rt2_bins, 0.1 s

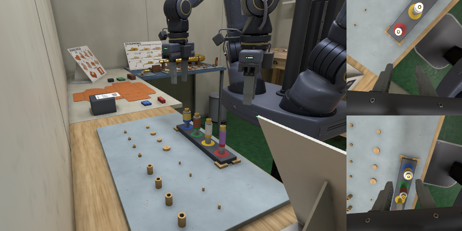R 421 -95 1014, 0 1 -100, -95 -31 0, 40. L 352 172 1006, 0 0 -100, -79 -61 0, 40. Base. Camera 756 577 1174, -39 -85 -37, -90 43 -3

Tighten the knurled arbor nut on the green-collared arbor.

0 129 125 126 127 128 145 163 128 128 128 128 128 128 163 128 128 128
